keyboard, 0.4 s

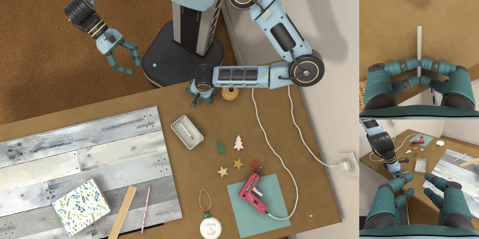R -158 845 321, 62 53 -58, -69 0 -73, 20, tips 19 -18 131, 19 18 131, -19 18 131, -19 -18 131. L 84 1089 292, 0 100 0, -89 0 46, 0, tips 19 7 108, 19 -7 108, -19 -7 108, -19 7 108. Camera 1085, 0 99 17, 100 0 0

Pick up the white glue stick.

R> d25 f11 s16 q4 x1 L> d1 r33 s13 thumb 0 -2 -2 index 0 2 -1 middle 0 2 -2 ring 0 -1 -2
